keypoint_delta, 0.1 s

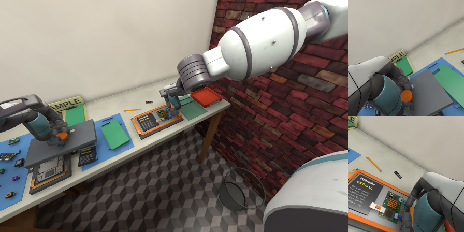R -10 381 429, 0 100 0, -42 0 91, 4, tips 24 40 133, 27 76 135, 8 54 93. L -360 310 224, 1 100 3, 53 2 -85, 27, tips 21 -35 153, 34 -83 155, 9 -83 154. Base. Camera 428, 0 70 71, 100 0 0

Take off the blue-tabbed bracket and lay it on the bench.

R499501499498500504502500496t500500500i500500500m500500500 L501500500491499514507500487t501490498i499506499m500505498 B500500500
